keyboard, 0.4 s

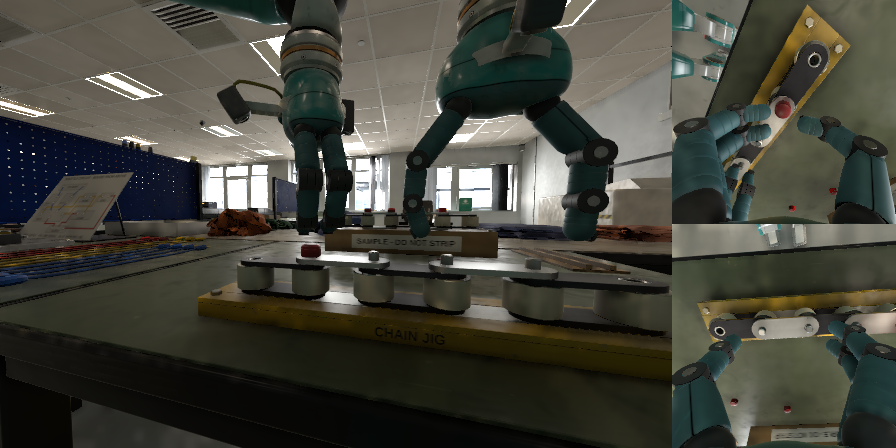R 128 5 194, 0 100 1, -96 0 27, 97, tips 0 -57 146, 12 56 147, -12 56 147. L -24 19 240, 0 100 1, -26 -1 97, 26, tips 0 22 130, 12 -21 131, -12 -20 131. Base. Camera 102, 0 4 100, 100 0 0

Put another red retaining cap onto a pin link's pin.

B 36 -8 -8.0
